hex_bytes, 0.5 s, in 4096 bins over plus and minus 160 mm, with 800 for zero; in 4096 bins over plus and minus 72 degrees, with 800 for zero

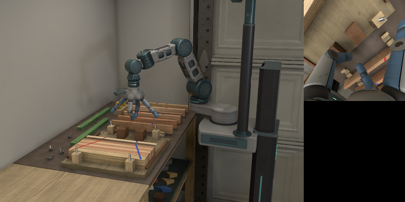R -100 550 1651, -1 100 -1, 32 1 95, 21, tips 0 -20 157, 124 0 138, 0 20 157, -124 0 138. Base. Camera 679, 0 27 96, 100 1 0

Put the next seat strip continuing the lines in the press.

7FDDF081A86F8707FDD808007E1803800800800800821808800800800800800800
